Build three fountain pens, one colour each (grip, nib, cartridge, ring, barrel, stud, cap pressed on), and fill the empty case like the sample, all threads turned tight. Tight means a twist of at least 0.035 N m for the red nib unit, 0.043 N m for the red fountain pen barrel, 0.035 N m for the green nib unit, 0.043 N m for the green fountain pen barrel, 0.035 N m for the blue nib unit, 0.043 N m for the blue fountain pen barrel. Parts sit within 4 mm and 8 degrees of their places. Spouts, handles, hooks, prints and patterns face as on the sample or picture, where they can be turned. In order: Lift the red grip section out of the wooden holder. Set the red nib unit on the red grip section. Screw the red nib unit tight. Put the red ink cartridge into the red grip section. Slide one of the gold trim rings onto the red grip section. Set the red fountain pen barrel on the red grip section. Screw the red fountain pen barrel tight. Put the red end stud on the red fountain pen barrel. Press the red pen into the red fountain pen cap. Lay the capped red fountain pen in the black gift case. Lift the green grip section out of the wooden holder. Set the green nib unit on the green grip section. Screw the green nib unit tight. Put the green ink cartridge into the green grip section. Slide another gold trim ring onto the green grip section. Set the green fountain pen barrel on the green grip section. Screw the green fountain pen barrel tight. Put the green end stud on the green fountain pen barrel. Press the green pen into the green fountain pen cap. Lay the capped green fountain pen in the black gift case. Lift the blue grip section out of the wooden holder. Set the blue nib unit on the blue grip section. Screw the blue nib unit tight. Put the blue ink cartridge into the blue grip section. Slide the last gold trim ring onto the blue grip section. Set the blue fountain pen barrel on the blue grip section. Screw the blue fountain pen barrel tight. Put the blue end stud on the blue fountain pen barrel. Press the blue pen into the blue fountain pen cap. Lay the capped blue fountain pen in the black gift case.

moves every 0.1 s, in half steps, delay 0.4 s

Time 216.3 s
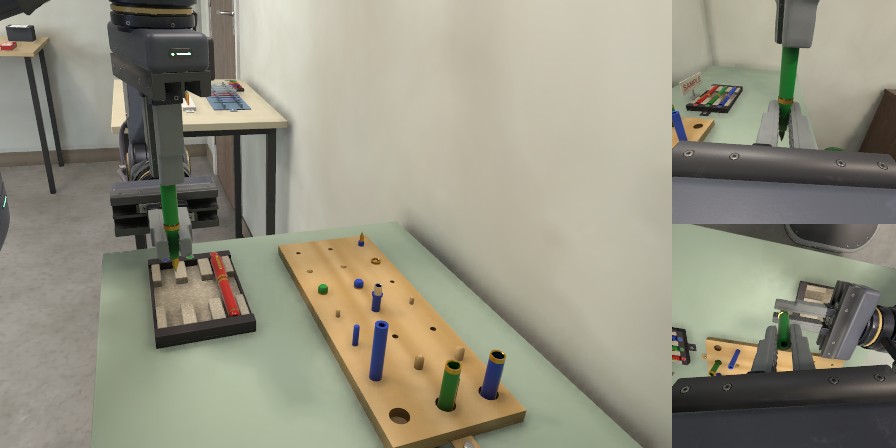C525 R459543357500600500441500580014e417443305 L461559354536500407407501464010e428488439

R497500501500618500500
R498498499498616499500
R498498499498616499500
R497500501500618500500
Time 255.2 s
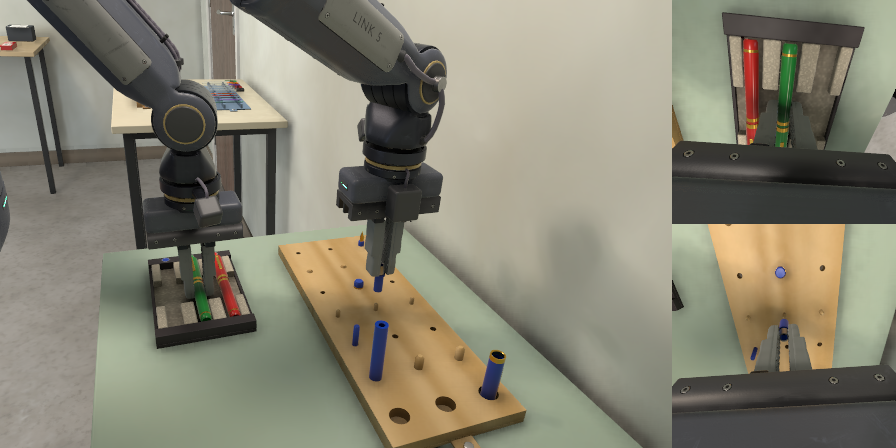C525 R514579382500600500593500536009e465484332 L457594387498600500407499464013e407475375

L497504501
L497502501500500500500
hold
hold
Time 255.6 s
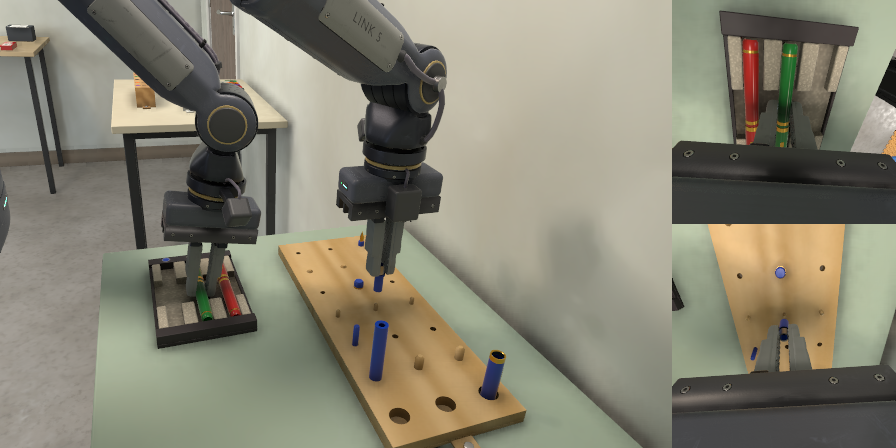C525 R514579382500600500593500536009e465484332 L457594387483598495408482464013e413479379

L497500501500500500506
hold
hold
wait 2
L500498500
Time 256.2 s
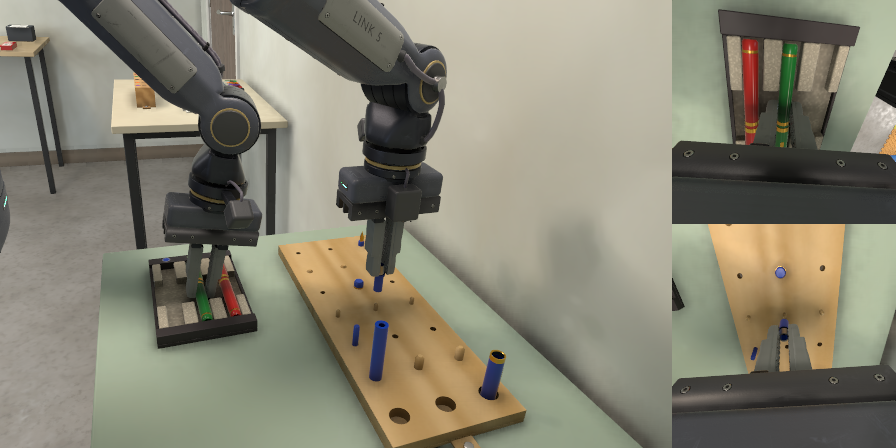C525 R514579382500600500593500536009e465484332 L457594388482598494409481464013e414480380

hold
L499494502
L499490502
L501482503
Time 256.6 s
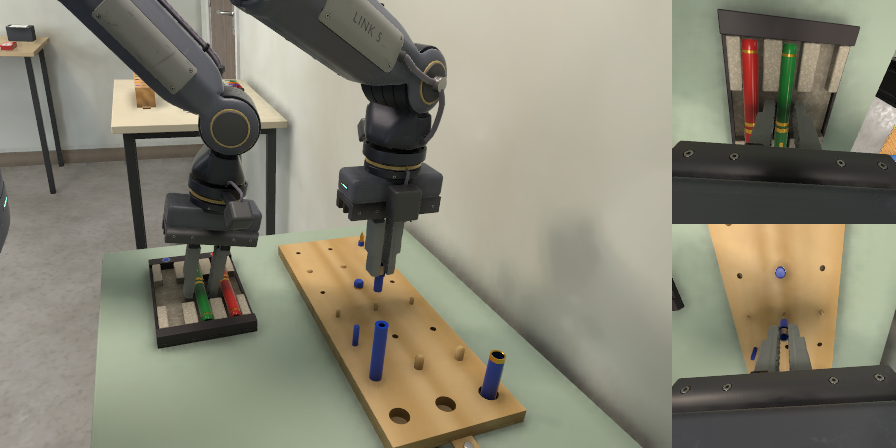C525 R514579382500600500593500536009e465484332 L456595388482598494409481464019e414480380

L501476503
L501474503
L502476501
L502480501
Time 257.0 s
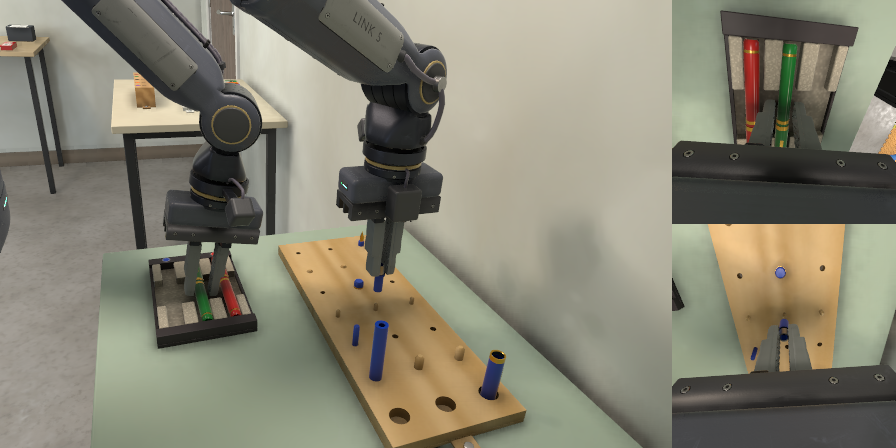C525 R514579382500600500593500536009e465484332 L457593388482598494409481464019e414480380

L500488500
L499494502
hold
hold
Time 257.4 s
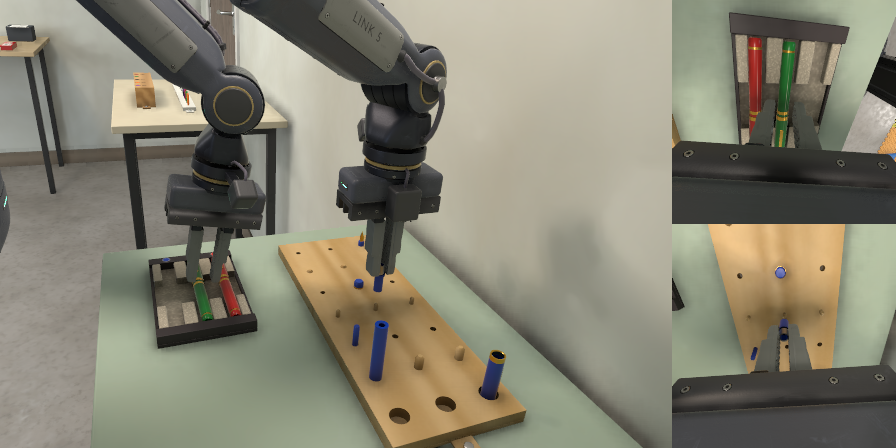C525 R514579382500600500593500536009e465484332 L458588388482598494409481464019e412477381

hold
L497494501500500500511
R497496501 L497490501498500499500
R497488501 L498480499492500494500
R496478500 L500470496481498489500
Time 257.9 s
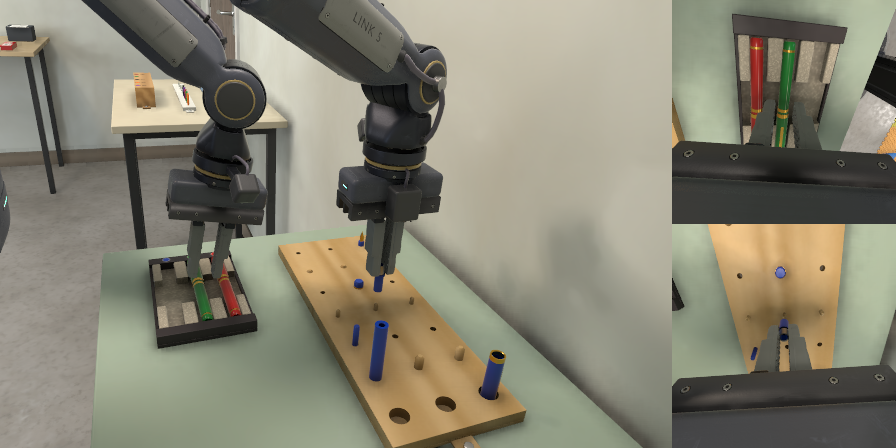C525 R514579382500600500593500536009e465484332 L458587388482598494409481464019e412476381

R485464495 L501464489466496484500
R472452489 L502458481453496478500
R452446479500502500500 L504456469447496472500e499448608
R434444471500506500500 L504456455443494471500e503464614
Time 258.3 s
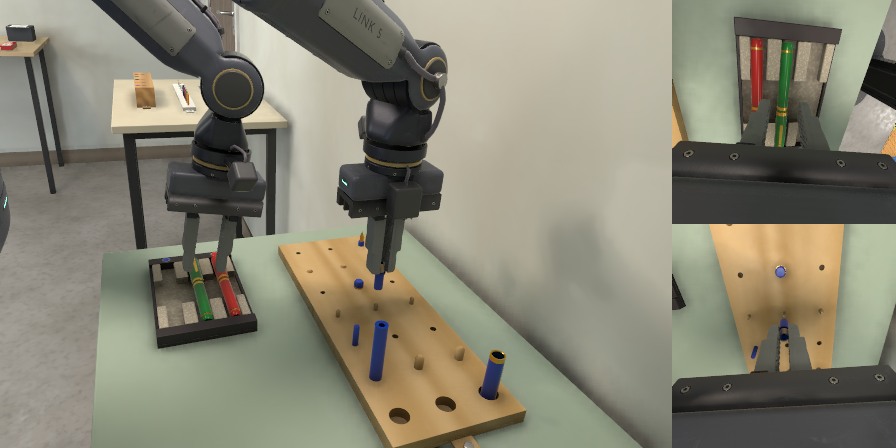C525 R514577382500600500593500536009e464484332 L458584388485598490408482465030e411473382

R428446465500520500500 L503460444442494472500e511486616
R422450463499538502500 L502462435440494472500e518506615
R420452464499558502500 L503464428441494470500
R420452464499572502500 L501464429443496471500
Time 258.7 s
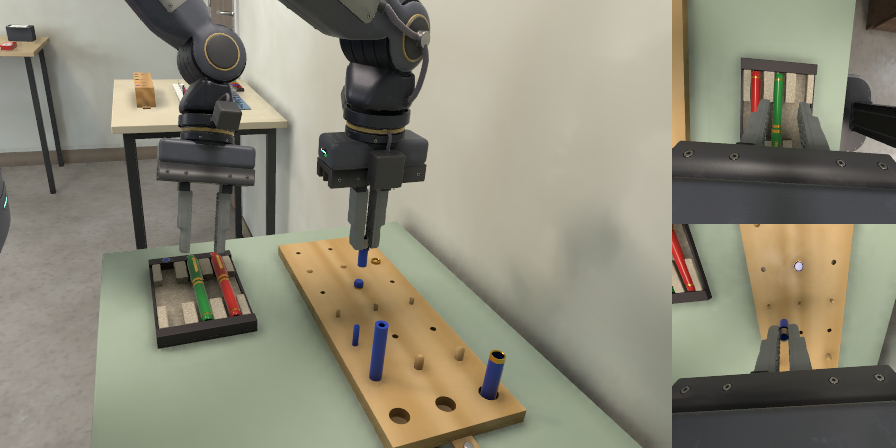C525 R506567378500600500594500535009e460475328 L459575382503589455406486467030e410461401

R422452465499576502500 L500468436443496471500
R421454462499578502500 L500470445441494470500e551578547
R418456463500580500500 L501472456443494471500
R418462463500580500500 L500476467449494473500
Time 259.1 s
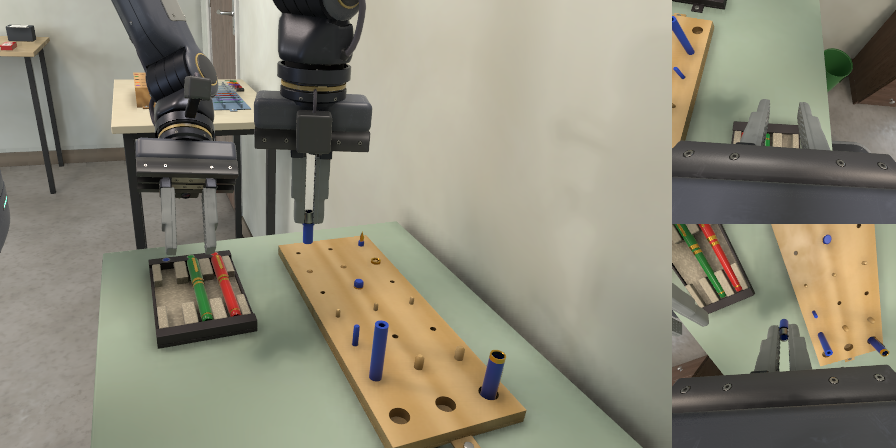C525 R490556370501600500600499501009e447459320 L460567367522559423406493468030e413462425

R424476468499578502500 L500482478460496481500
R434490475499576502500 L497488488475498488500
R454510485499566502500 L498494495
R471526491500554500500 L498498499496500498500
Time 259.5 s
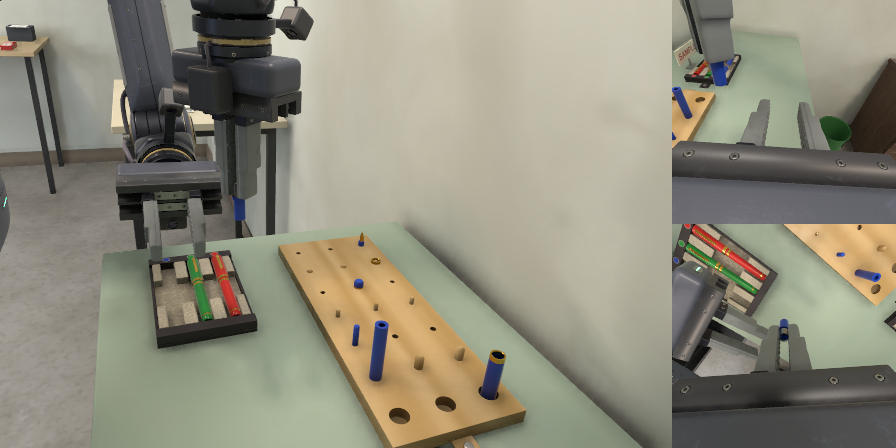C525 R472547362501600500584499446009e430447314 L461561356534518408406499466030e423476436

R487534496500532500500
R495536497500512500500 L497500501
R498530499
R497520501
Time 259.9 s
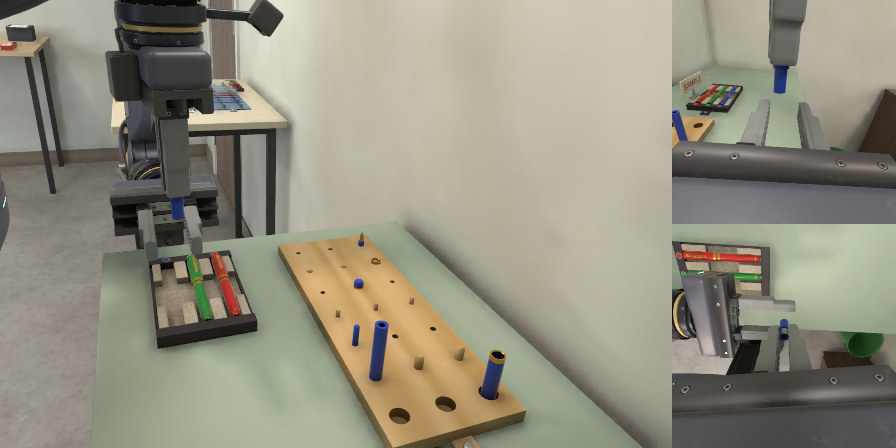C525 R460547358500600500544500410009e418442310 L461559354536500407407500464030e428488439

hold
hold
hold
L497498501500500500470
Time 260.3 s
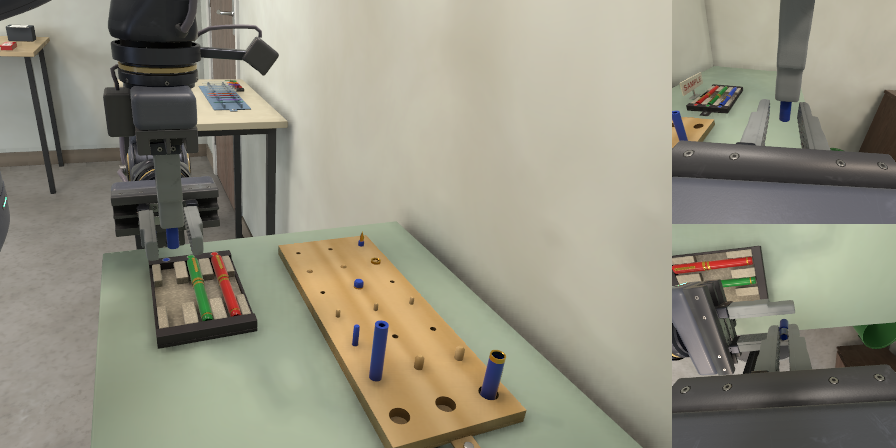C525 R459554357500600500535500406009e421443312 L461559354536500407407500464030e428488439

R499500502
hold
hold
hold
hold
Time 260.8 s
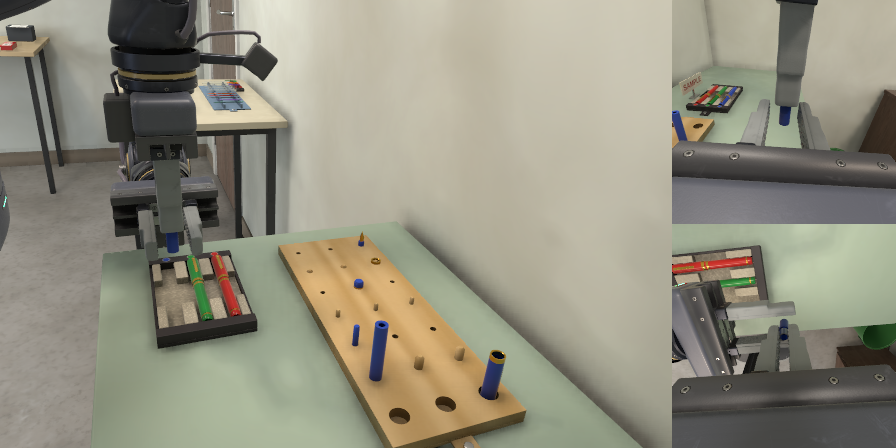C525 R459555357500600500536500407009e422443313 L461559354536500407407500464030e428488439

hold
hold
R498498499500500500513
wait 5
R497494501
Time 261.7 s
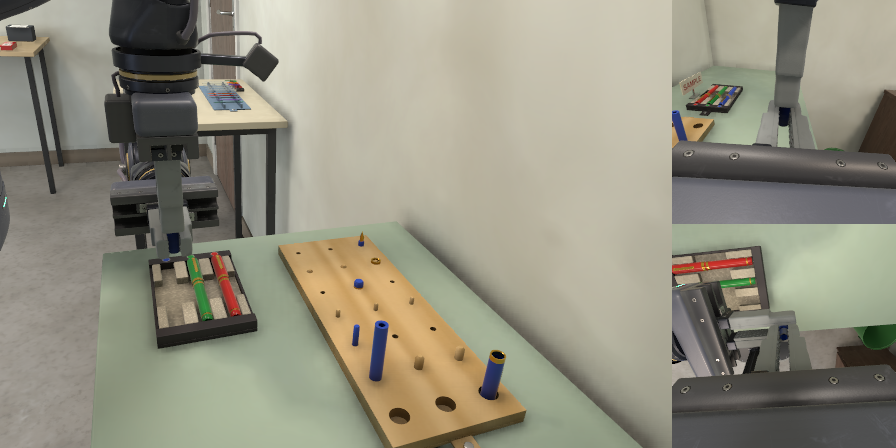C525 R459555357500600500536500407009e422443313 L461559354536500407407500464010e428488439

R497484501
R499470502
R502458505
R516460517
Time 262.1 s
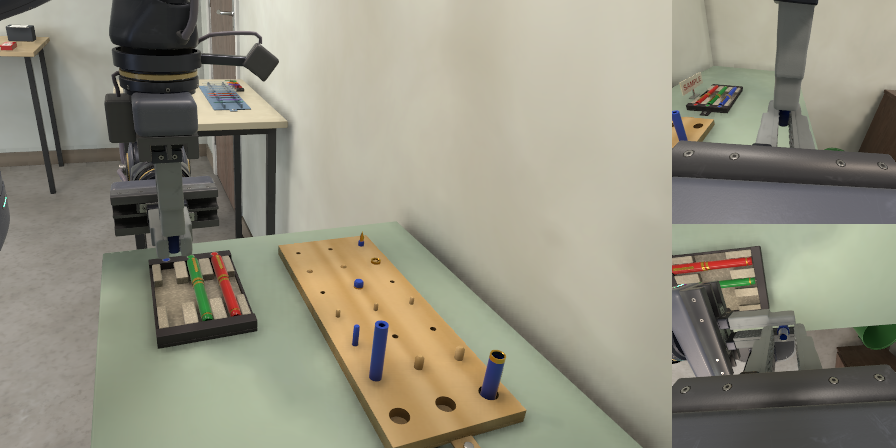C525 R459555357500600500536500407022e422443313 L461559354536500407407500464010e428488439

R536472531
R558490545e553520528 L500500500503500495500
R570506558 L498500499505500485500
R574520562 L498498499514500467500
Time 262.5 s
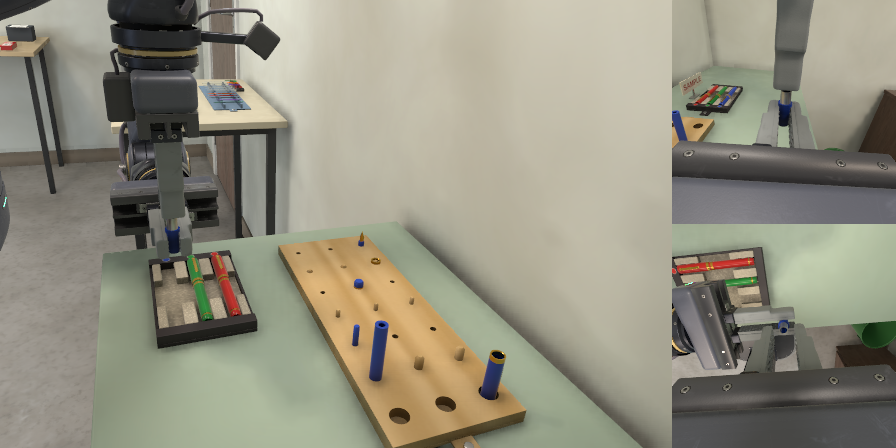C525 R460549358500600500536500407022e419442311 L461559354536500407407500464010e428488439

R576532563 L497498501521500446500
R573540566 L497498501529502425500e501492479
R564542570 L496498498533502412500
R557544576 L496498498537500405500
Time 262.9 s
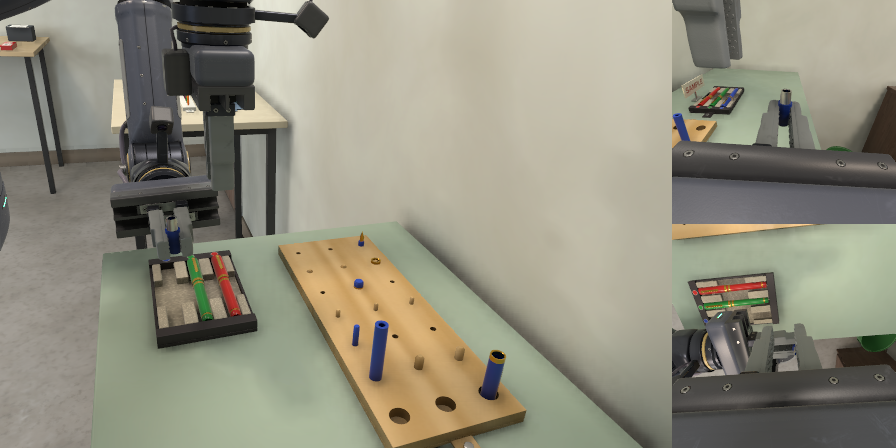C525 R472546367500600500536500407022e428446317 L461559354536500407407506464010e428488439

R551544580 L497500501537500405500e501492470
R546542584 L497498501537500405500
R542542584 L498498499537500405500
R538542587 L498498499537500405500e499494469
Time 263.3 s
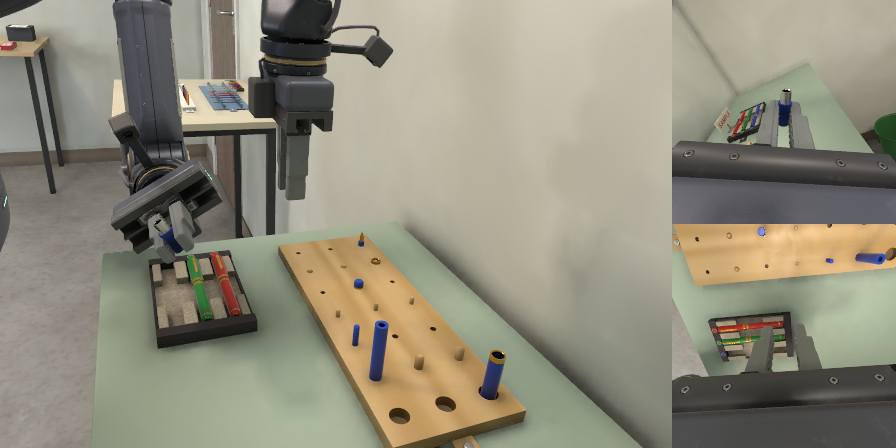C525 R488555381499600500536500407022e444456330 L461559354535500406424558471010e428486435

R537542589 L498498499538500403500
R538544587 L498498499538500403500
R537548584 L497500501538500403500e499496469
R530556572 L497500501537500405500
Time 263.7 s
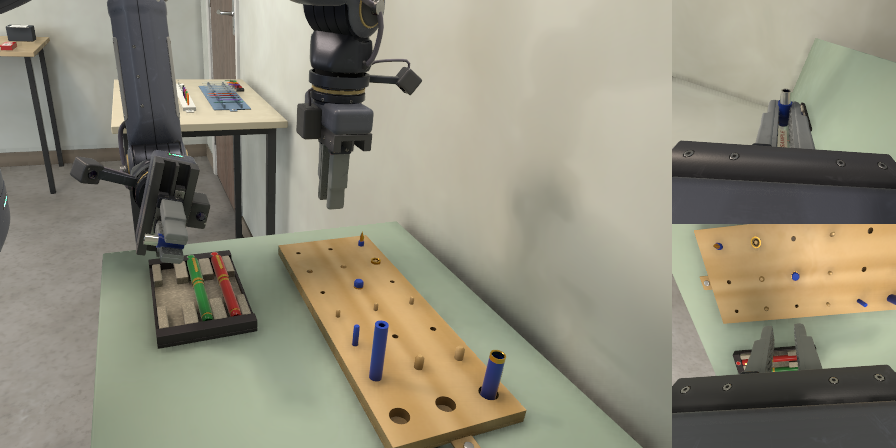C525 R499564399500600500535500407022e454470346 L461559354536500407484599494010e428484429

R521564552 L498498499537500405500e498498463
R514562531 L496498498534500410500
R505554513 L498498499531500417500
R499540502 L498498499524500436500
